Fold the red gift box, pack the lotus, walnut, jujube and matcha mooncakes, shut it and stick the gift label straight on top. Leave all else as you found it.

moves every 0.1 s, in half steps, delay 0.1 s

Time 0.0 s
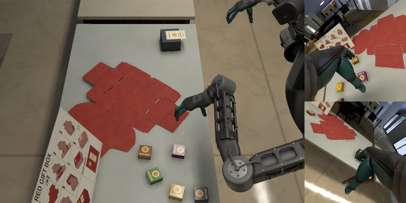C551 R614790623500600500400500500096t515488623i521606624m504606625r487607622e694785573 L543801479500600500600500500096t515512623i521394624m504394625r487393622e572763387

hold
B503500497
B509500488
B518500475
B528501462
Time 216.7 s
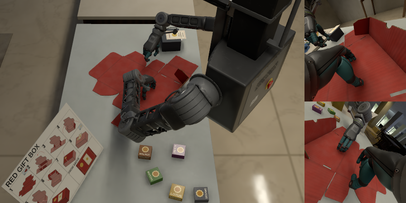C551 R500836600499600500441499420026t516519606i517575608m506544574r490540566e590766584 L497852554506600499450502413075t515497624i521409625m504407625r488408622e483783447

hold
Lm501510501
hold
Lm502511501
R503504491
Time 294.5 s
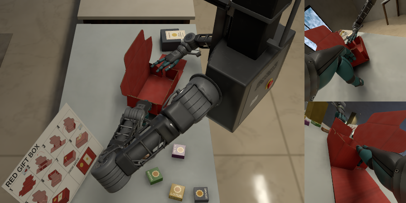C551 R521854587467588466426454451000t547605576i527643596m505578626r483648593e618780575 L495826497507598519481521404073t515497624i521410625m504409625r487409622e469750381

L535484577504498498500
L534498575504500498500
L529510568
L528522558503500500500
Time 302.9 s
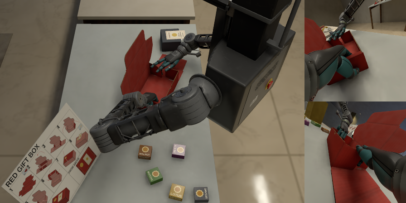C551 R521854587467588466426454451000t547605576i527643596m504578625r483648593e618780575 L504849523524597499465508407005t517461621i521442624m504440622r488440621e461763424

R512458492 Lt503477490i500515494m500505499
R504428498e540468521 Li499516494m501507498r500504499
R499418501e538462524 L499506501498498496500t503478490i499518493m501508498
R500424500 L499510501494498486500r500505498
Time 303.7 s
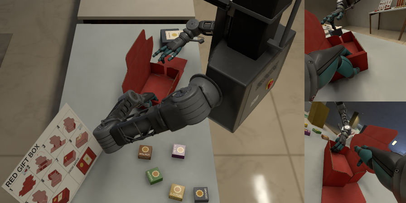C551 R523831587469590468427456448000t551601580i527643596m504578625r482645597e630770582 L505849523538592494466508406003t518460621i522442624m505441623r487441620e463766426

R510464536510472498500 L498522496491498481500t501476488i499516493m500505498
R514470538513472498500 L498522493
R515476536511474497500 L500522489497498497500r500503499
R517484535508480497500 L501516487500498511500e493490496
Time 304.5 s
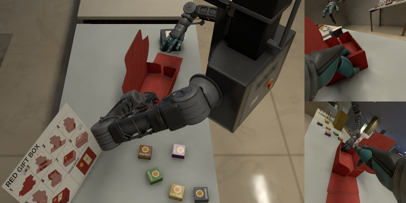C551 R531822601481595474444468424000t551601580i527643596m504578625r482645597e623764588 L505849524529596498465508407003t519459621i523441625m504441624r488442621e461763426

R547538517504500496500 L484506496502514507500e499498507
R551546515504500496500 L477508501500520503500e503506508
R553548514506502497500 L473508502499522501500e506510511
R554548512506502497500 L476508502500522500500e508510515
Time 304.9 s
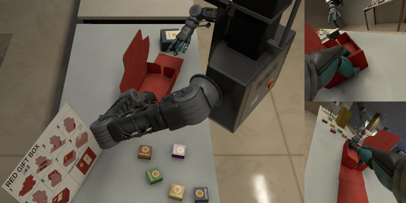C551 R541831605484596477443472423000t551601580i527643596m504578625r482645597e627763587 L501849524524597497454508411003t520459621i523440625m504441624r488443621e461761427

R550544511504502496500 L477508504500520500500
R541538511 L477508504499520501500t499478490i497519492m500506497
R530528509503500497500 L482506502499516501500
R516514504
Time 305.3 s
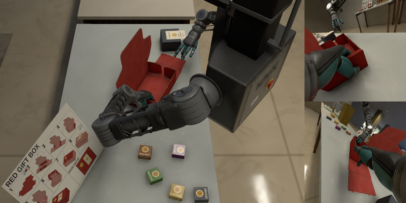C551 R552839607486597480441475423000t551601580i527643596m504578625r482645597e632763586 L497849525524597493442509419003t520459621i523440625m504442623r488444620e462763431

hold
hold
R500500500
Rt502499501i499499502
Rt516484510i496492509m500492497r500493507
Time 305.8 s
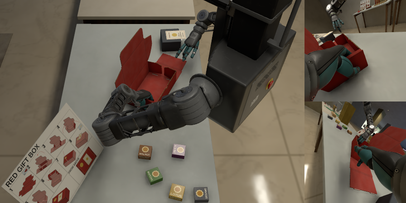C551 R553840608486597481441476423000t552601580i527643596m504578625r482645597e632764586 L496849525524597493441509420003t520459621i523440625m504442623r488444620e462763432

Rt519454528i492481518m501477482r502458522
Rt498425540i491473520m502469464r505412507 Lt498478489r500501500
Rt455409533i493474516m502477460r507410467
Rt448431516i496480510m501490470r505446449
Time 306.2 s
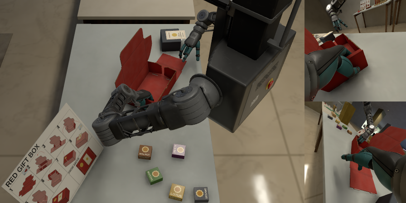C551 R553840608486597481441476423016t570559608i519625614m505553605r485595619e632764586 L496849525524597493441509420003t520459621i523440625m504442623r488444620e462763432

Rt466462501r502485463
Rt490484496
Rt493494498m500500498r500499495
Rt494502500i500498501
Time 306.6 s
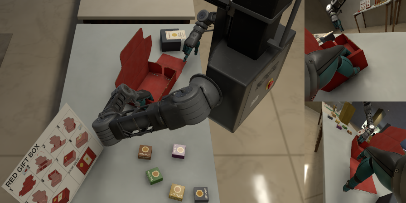C551 R553840608486597481441476423070t521489624i515606624m506543575r490540568e632764586 L496849525524597493441509420003t520459621i523440625m504442623r488445620e462763432

R483504495500498500500t495515501i500489502 L498506487
R460510490500496500500t499516500i500489502 L496506475
R439514484500494500500t500512496i500489500 L494506462t497478489r500502500
R430516481500494500500t500509490e435518502 L493506455
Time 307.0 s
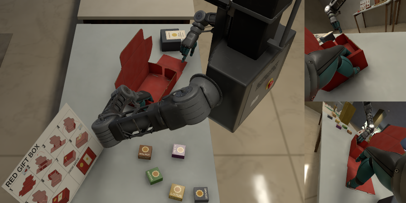C551 R547841607487597481443476422049t515503624i515592627m506543574r490540566e629765586 L496849522524597493441509420003t520459621i523440625m504442623r488444620e462763430

R437518485500494500500t500511484i500498497e436514501 L494506454
R453520489500494500500t501510487i500493488 L496506455
R474526492t500505492i501489482 L497506456
R490532496t500503497i501490485 L497506459
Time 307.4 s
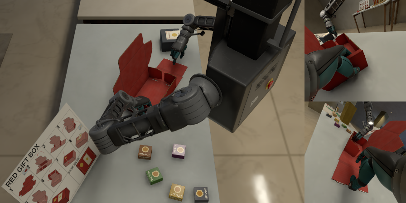C551 R535845604487597480446476419032t516516608i515583619m506543574r490540566e616769585 L495848514523597493441509420003t519459621i523440625m504442623r488444621e461761422

R500536500t500505499i500500502 L499506472
R501536499t500501500i499505505
R501524499t500502499i500498497
R500510500t501507498i502488491m500500497r500501498
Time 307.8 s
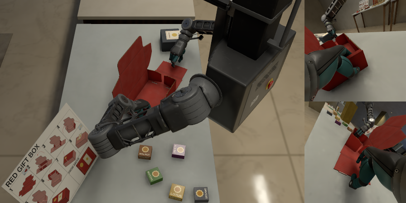C551 R535852603488597480446476419028t516519607i515581614m506543574r490540566e610771584 L494848510523597493441509420003t519459621i523440625m504442623r488445621e461761417

R500502500t501515496i503481490r500500497
Rt500497501i500501499m501500500r501500500
Ri499507502m500500502r500500502
hold
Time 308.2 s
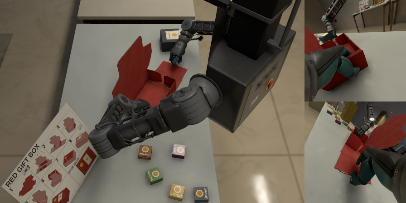C551 R535853604488597480446477419016t517525605i517570606m506543573r490540564e610772583 L494848510524597493441509420003t519459621i523440625m504442623r488445621e461761417

Rm500500501r500500501
R503500500
hold
Lt497478489r501503499
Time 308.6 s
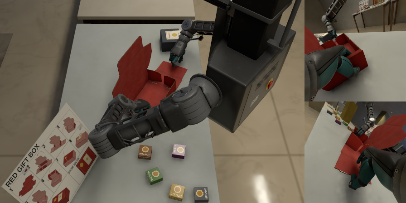C551 R535853604488597480446477419025t516519607i516575607m506543574r490540566e610772583 L494848510524597493441509420003t519459621i523440625m504442623r488445621e461761418

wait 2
R501516499500502500500
R504530498500504500500
R501534493
R498528490500502500500
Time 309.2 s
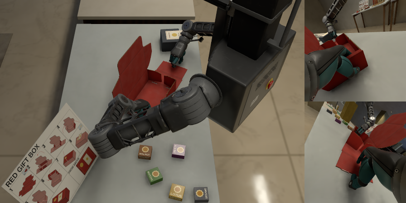C551 R535856604487597480445476420025t516519607i516575607m506543574r490540566e609773582 L494848510524597493441509420003t519459621i523440625m504442623r488445621e461761418

R492526482
R490528469 L500506494
R486530454
R482526445t498498501
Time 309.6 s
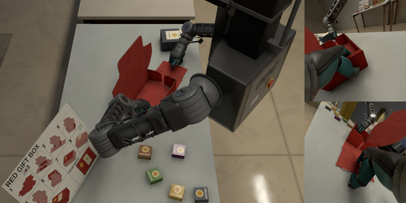C551 R534857603487598482444478420024t518520606i516575607m506543574r490540566e609774582 L495849510524597493441509420003t519459622i523440625m504442623r488445621e461760417

R488516451t498498501 Li498517493m500504498
R490506455
R490496464t501503500
R492484473t502505499e509496505
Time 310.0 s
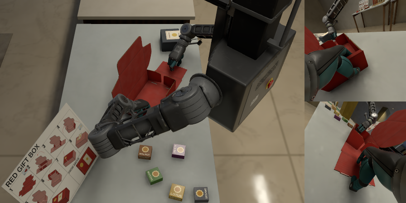C551 R533857600488598484444480420029t514515607i516575607m506543574r490540566e612774581 L494849510524597493441508420003t519460622i523442624m504443623r488446621e460760417

R492474479t503507498
R491468481494500503500t503509496 Li498514494m500502499r499500500
R489466476489500506500t503510496 Lt500474488i498515494m500503499
R491468472485498510500t503510495
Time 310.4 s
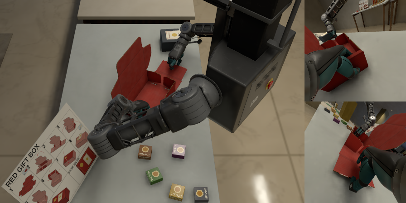C551 R532852597487597482444478420031t514513609i516575607m506543574r490540566e615772583 L493849508523597492441508420003t519461622i522443624m504444623r488446620e460760417

R487474466481498512500t503510495 Lr500499500
R486482459481498512500t503509496
R483494454481500512500
R484508452481498512500 Lr500501500
